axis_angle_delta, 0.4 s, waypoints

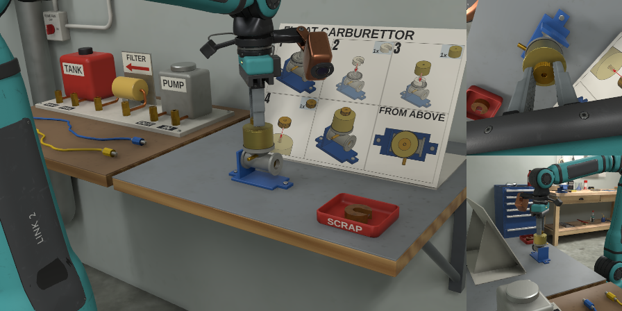R 524 92 929, 0 0 -100, 57 82 0, 24. Camera -188 -653 1231, 62 71 -34, 74 -67 -6

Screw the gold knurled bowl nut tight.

position: 0.0 0.0 0.0; rotation: 0.00 0.00 -1.00 58.5; gripper: 2.0
